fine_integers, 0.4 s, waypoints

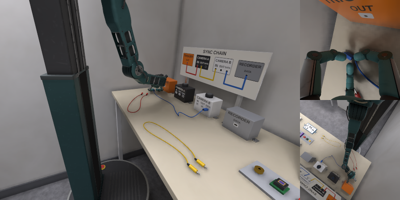R 356 423 20, 1 67 -74, -1 -74 -67, 20, tips 0 -18 136, 16 9 137, -16 9 136. Base. Camera 129 -652 377, 16 91 -38, 99 -16 4
35569,42299,1993,-24087,151,-83,2042,0,-1818,13602,1621,936,13651,-1614,932,13607,0,0,0

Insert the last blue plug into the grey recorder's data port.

35558,42616,1122,-24084,148,-89,2054,0,-1827,13606,1613,969,13644,-1626,934,13601,-2,0,-1
